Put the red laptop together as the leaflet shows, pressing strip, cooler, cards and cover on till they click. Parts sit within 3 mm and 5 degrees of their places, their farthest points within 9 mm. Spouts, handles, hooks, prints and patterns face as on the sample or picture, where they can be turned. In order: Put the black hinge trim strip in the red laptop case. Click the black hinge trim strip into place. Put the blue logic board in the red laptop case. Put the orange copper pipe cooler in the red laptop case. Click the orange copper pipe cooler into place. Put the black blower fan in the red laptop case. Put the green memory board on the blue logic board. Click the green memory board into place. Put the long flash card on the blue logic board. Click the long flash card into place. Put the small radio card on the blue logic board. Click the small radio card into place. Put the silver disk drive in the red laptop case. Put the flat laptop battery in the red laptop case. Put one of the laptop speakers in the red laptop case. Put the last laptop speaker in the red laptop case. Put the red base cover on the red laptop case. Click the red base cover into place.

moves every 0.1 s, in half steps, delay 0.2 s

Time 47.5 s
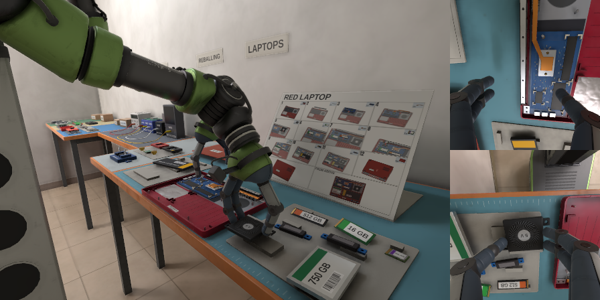C514 R507565360500600500431500573057t500462645i512536646m488536646e437473320 L483562439510599505417511446093t500556646i512446647m488445647e409479433

R485500625498506500500 L404498604506536499500t500499500i500501500m500501500
R484502627500506500500 L404498604505536503500t500486499i500511500m500511500
R485508617500506502500 L404500604502536508500t500502500i500499500m500499500
R485514600500504502500 L405504601501534512500
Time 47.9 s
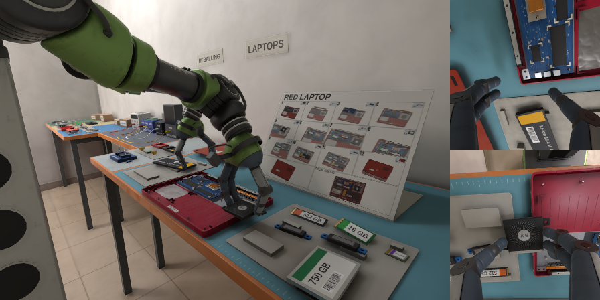C514 R505564376501600500433501574057t500463645i512536646m488536646e449476322 L469562455513599505409514461077t500547646i512453647m488453647e399480432

R489516575 L413506591497532515500t500506500
R492514553500502500500 L425506580497528515500
R494508528 L443504561497522511500
L459502543500516508500
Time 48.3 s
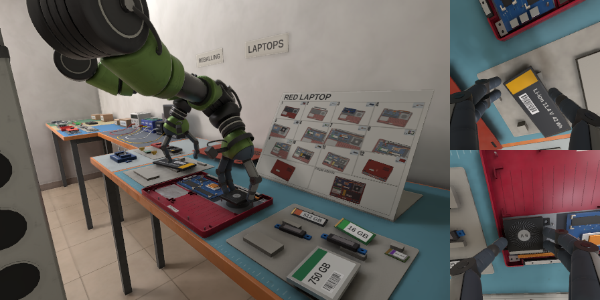C514 R503566394501600499435501576057t500463645i512536646m488536646e459480333 L453562472509600502402509481078t500548646i512453647m488453647e395481431

L477500524
L488500511501504504500
hold
hold
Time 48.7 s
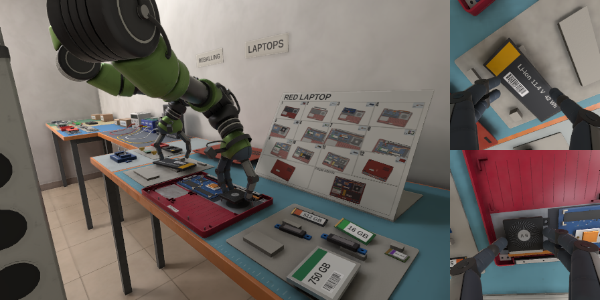C514 R502567398501600499435501576057t500463645i512536646m488536646e461480337 L445563480504600500400504491079t500549646i512453647m488452647e395480432

hold
hold
hold
L499498496
